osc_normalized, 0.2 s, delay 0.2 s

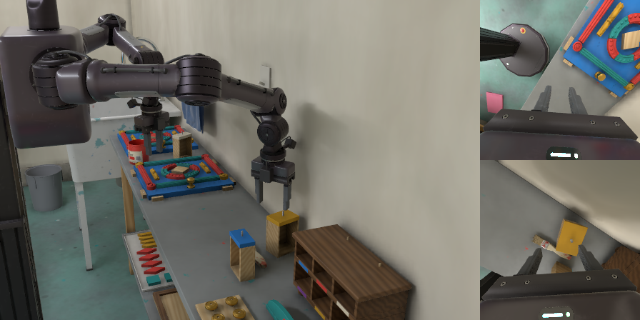R 588 -219 151, 4 3 -100, 60 -80 0, 72. L 342 184 202, 0 -1 -100, 87 49 0, 34. Base. Camera 66 -1332 719, 33 88 -34, 93 -35 0

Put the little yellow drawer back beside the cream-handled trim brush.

[0.042, -0.020, 0.003, -0.012, 0.027, -0.144, -0.31, 0.001, 0.002, 0.000, 0.000, 0.000, 0.000, 0.38, 0.000, 0.000, 0.000]
